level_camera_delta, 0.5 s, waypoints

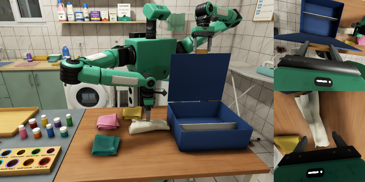R 56 487 799, 0 100 0, 7 0 -100, 84. L 367 138 929, 1 97 -24, -100 0 -5, 70. Base. Camera 1391, 0 39 92, 100 0 0

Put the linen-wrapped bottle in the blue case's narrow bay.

R501557505501490499500 L500500499500500501495 B500500500
